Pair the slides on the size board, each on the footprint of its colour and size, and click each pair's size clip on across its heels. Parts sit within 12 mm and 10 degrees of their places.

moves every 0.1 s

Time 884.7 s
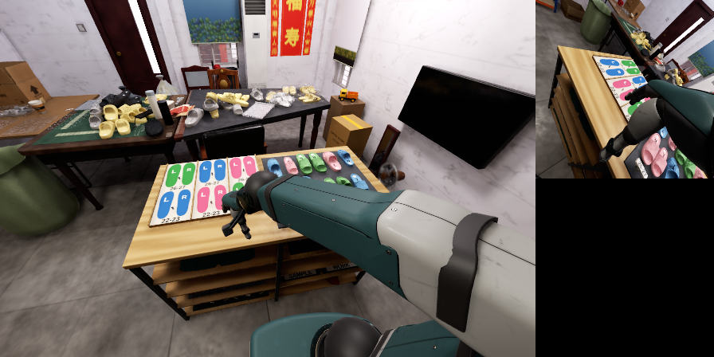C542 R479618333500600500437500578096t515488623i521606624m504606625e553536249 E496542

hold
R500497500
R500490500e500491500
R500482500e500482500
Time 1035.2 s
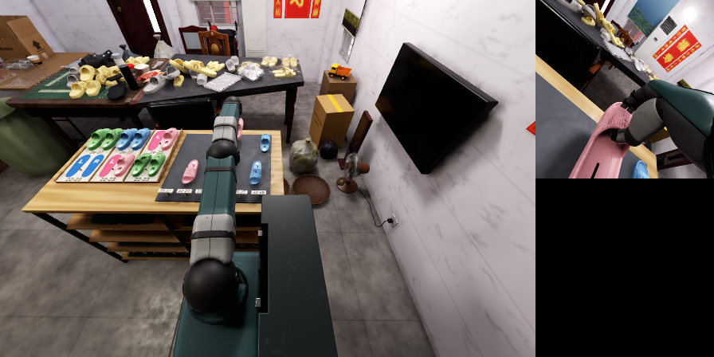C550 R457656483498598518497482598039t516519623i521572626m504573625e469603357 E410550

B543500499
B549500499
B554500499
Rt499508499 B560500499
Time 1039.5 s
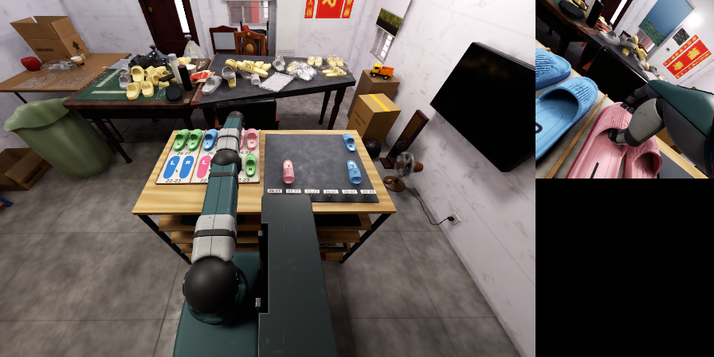C550 R458673484496598519500481598043t516517624i521574626m504574625e468613358 E410550

Rt500483500i500519499m500519499
R500498500t500483501i500519500m500517500
R500492500t500490501i500512500
R500485499
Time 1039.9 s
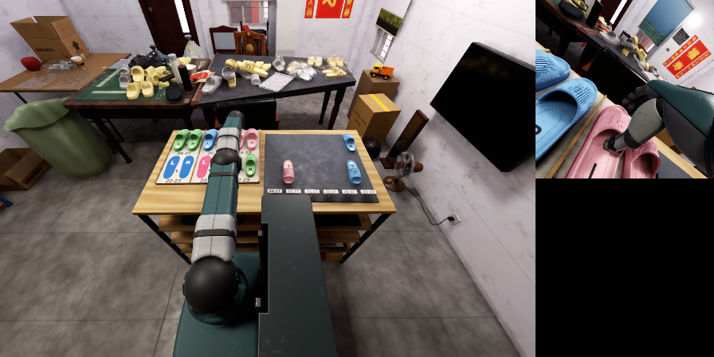C550 R458672484496598519500481598077t515500625i521593626m504592625e468612358 E410550

R503476499t500501500
R508470498499501499500
R522471495497502499500
R536479492496503498500
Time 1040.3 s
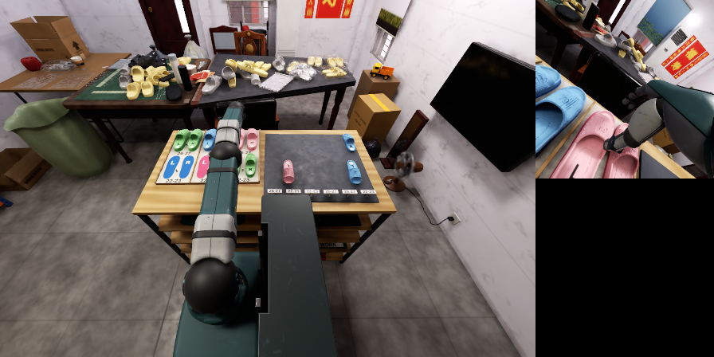C550 R463661483497598518502482598076t515501625i521593626m504593625e470604357 E410550

R545493490495504498500
R547507488494504498500
R540514489495504498500
R529513492496503499500
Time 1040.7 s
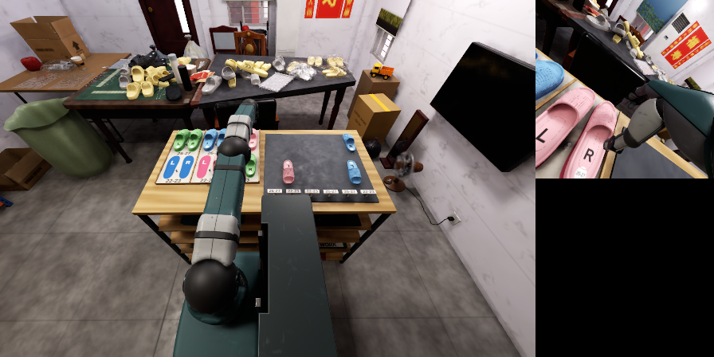C550 R481662478500599511507489599076t515501625i521593626m504593625e477599356 E410550

R516509495
hold
hold
hold
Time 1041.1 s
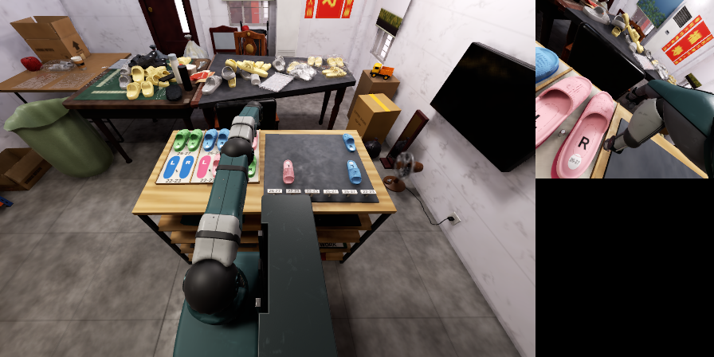C550 R485664477501600509508491599076t515501625i521593626m504593625e479600356 E410550

B498500500
B493500500
B485500500
B476500500
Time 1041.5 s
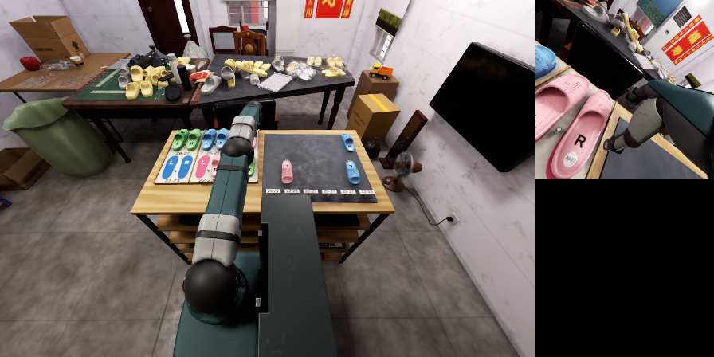C550 R485664477501600509508491599076t515501625i521593626m504593625e479600356 E410550

B468500501
B461500501
B455500501
B449500501
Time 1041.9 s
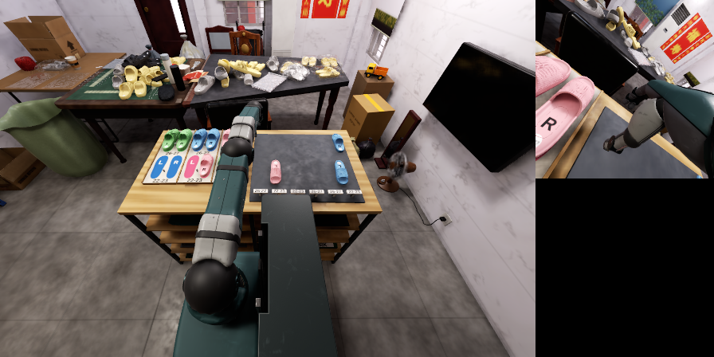C550 R485664477501600509508491599076t515501625i521593626m504593625e479600356 E410550

B443500501
B438500501
B435500501
B431500501
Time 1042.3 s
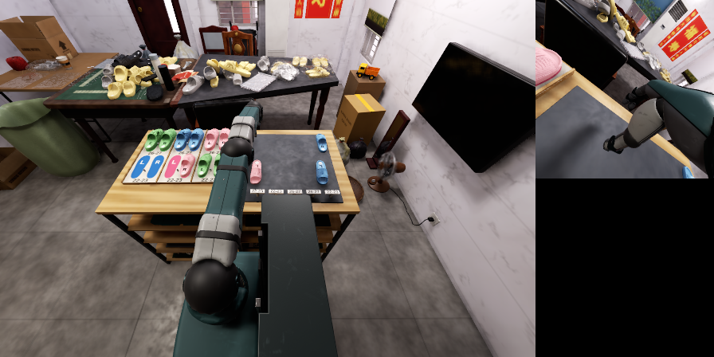C550 R485664477501600509508491599076t515501625i521593626m504593625e479600356 E410550

B429500501
B428500501
B429500501
B429500501
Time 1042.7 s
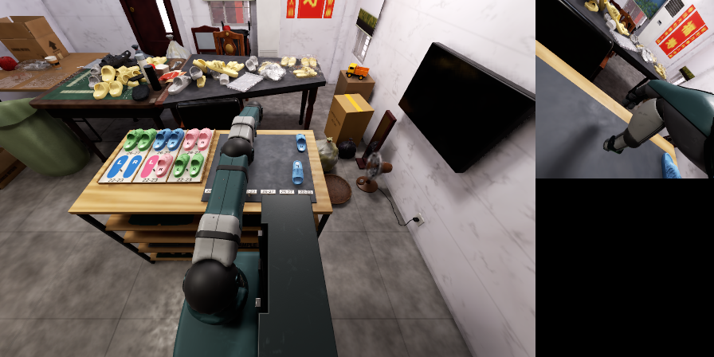C550 R485664477501600509508491599076t515501625i521593626m504593625e479600356 E410550

B430500501
B433500501
B437500501
B441500501
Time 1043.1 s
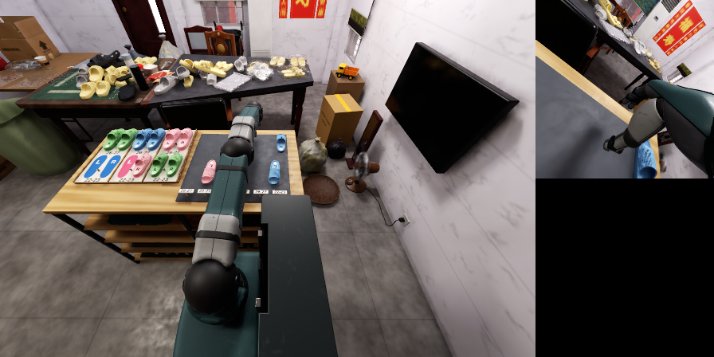C550 R485664477501600509508491599076t515501625i521593626m504593625e478600356 E410550

B446500501
B452500501
B459500501
B466500500
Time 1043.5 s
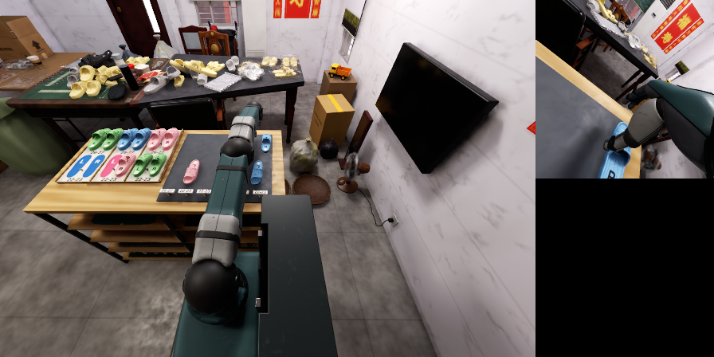C550 R485664477501600509508491599076t515501625i521593626m504593625e478600356 E410550

B473500500
B481500500
B489500500
hold
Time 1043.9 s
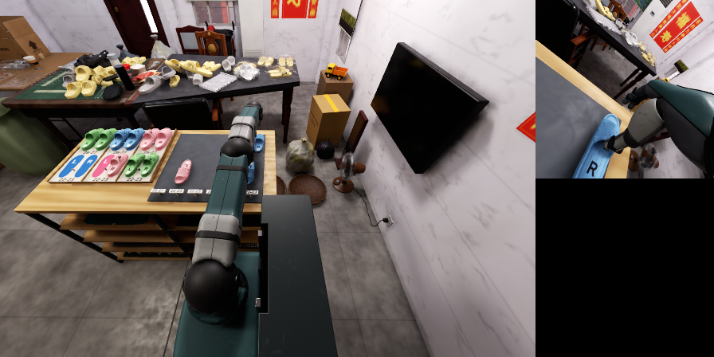C550 R485664477501600509508491599076t515501625i521593626m504593625e478600356 E410550

hold
hold
hold
R502500500t500503500i500498500m500496500
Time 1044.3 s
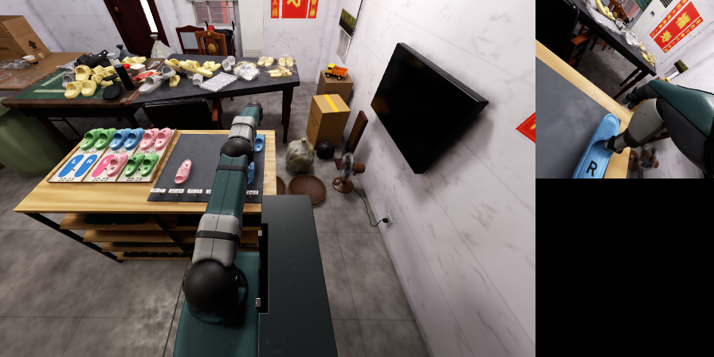C550 R485664477501600509508491599076t515501625i521593626m504593625e479600356 E410550

R504500499t500504500i500496500m500495500
R506504499500500499500
R507508499t499500500i500501500m500499500
R506514499t500504500i500498500m500499500
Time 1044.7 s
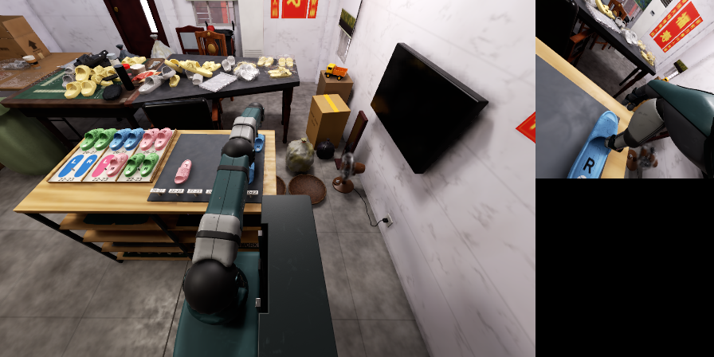C550 R487666477502600509508491599069t515505625i521590626m504588625e479601356 E410550

R504519499t500501500
R502522500t500504500i500498500m500498500
R500522500t500499500m500501500
R500518500t500499500m500501500
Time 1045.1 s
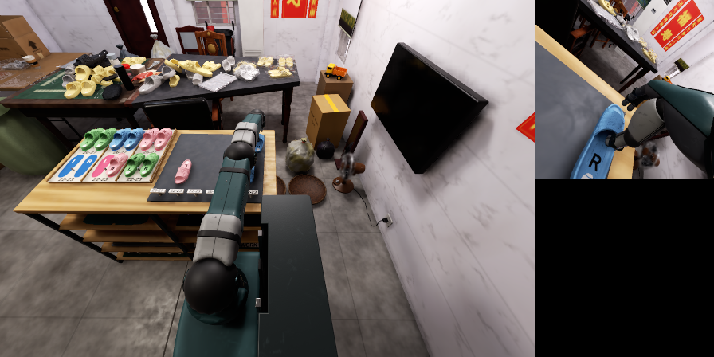C550 R488674476502600509508491599066t515507625i521588626m504587625e480605357 E410550

R500512500t500499500m500501500
R500506500
R500502500500500500500
hold
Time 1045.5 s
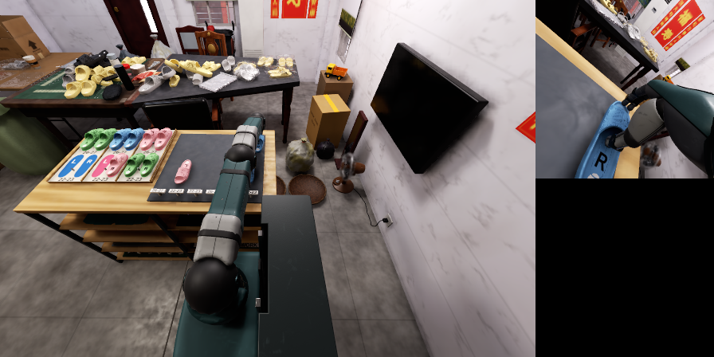C550 R488678477502600509508491599067t515506625i521588626m504588625e480608357 E410550

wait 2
Rt500505500i500496500m500494500
R500501500t500511500i500489500m500488500
Rt500511500m500488500
R500501500t500511500i500489500m500488500
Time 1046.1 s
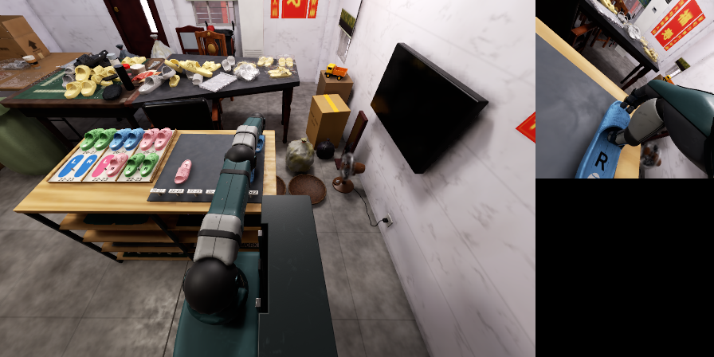C550 R488678477502600509508491599048t515515625i521578626m504577625e480608357 E410550

Rt500510500i500487500m500488500
Rt500510500i500491500m500499500
R500498500t500505500i500493500m500503500
R499494499t500502499i500497499m500497499
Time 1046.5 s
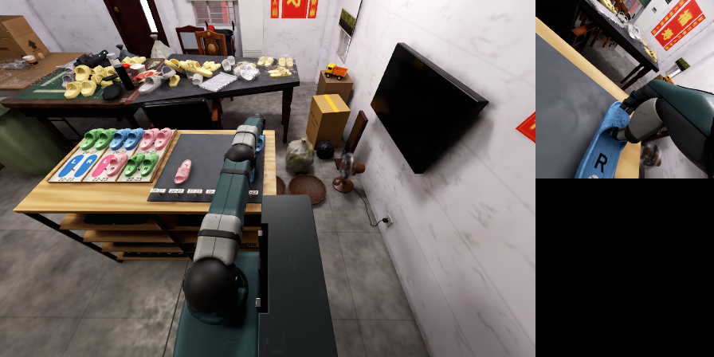C550 R488677476502600509508491599037t515521625i522571626m504574626e480607357 E410550

R496484494t501506498i499493498m500494499
R491474487500499500500t501510497i499490497m500493498
R482466473501498500500t501512498i499492498m500496499
R473465459501498501500i500492498m500496499
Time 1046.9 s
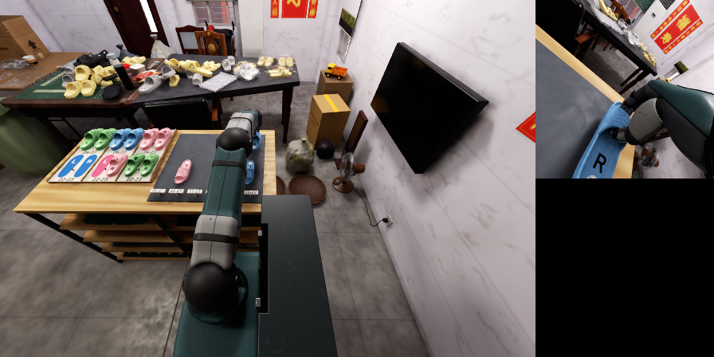C550 R482666468502599510506490599033t516522624i521569625m504570625e478589353 E410550

R467471446500497501500
R465481440500497501500i500491498m500495499
R467491439500497501500
R469497441500497501500
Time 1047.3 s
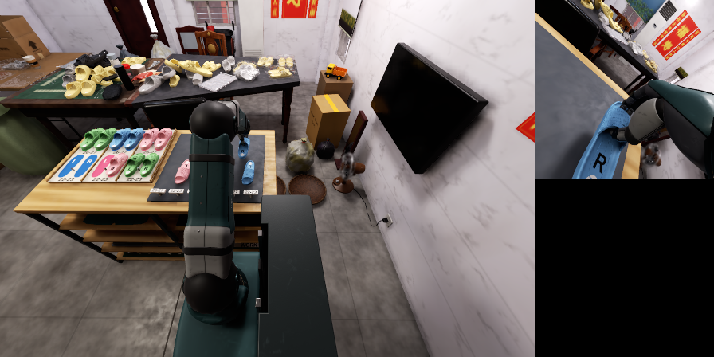C550 R469659444499599512502488599033t516522624i521569625m504570625e473562338 E410550

R475500450500497501500
R481501461499498501500
R489501477
R494500490
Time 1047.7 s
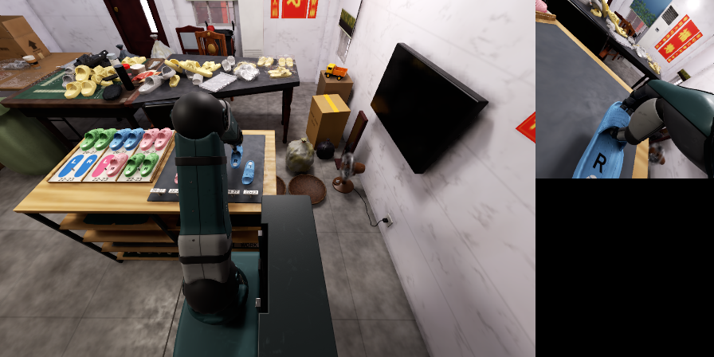C550 R462659429498599512499488599033t516522624i521569625m504570626e470552329 E410550

hold
R499500500
R500500500500500500500
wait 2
B503500500
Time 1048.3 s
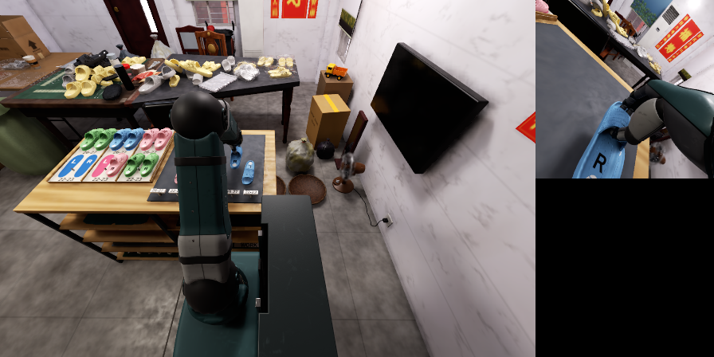C550 R462659429497599512499488599033t516522624i521569625m504570626e470552328 E410550

B508500500
Rt499509499 B514500500
B520500500
B526500500
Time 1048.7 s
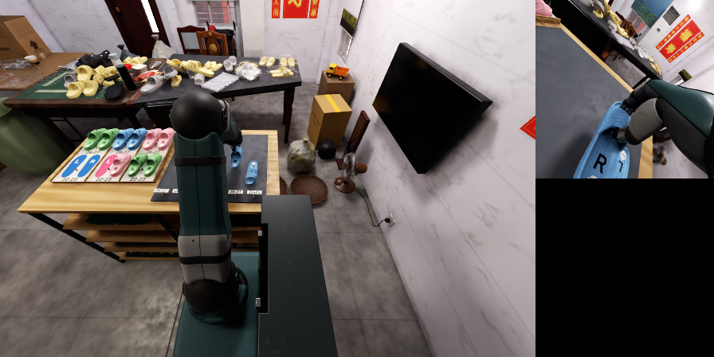C550 R462659429497599512499488599033t515522624i521569625m504570626e469552328 E410550

B531500500
R499500500 B536500499
B541500499
B546500499
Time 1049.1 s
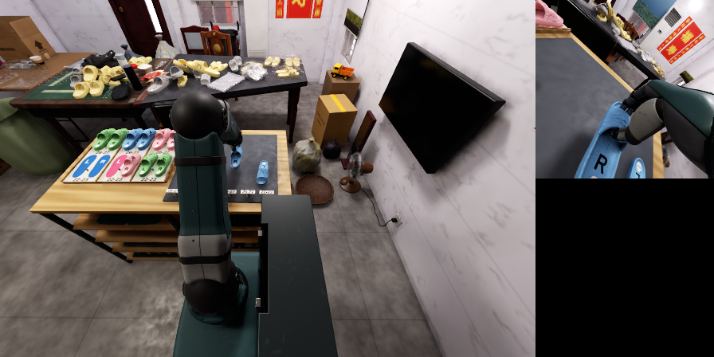C550 R462659429497599512499488599033t515522624i521569625m504570626e469552328 E410550

B551500500
B555500499
B559500499
B562500499
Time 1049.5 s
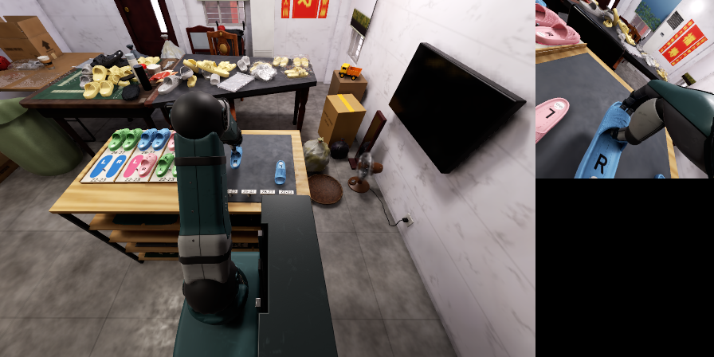C550 R462659429497599512499488599033t515522624i521569625m504570626e469552328 E410550

B565500500
B568500500
B571500499
B572500499
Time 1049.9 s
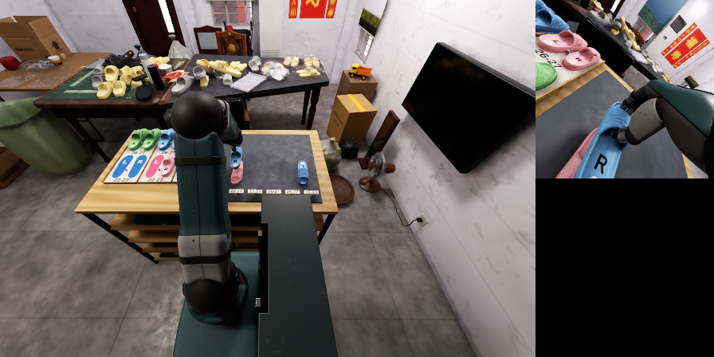C550 R462659429497599512499488599033t515522624i521569625m504570626e470552328 E410550

Rt501510498 B574500499
B574500499
B575500499
B575500499
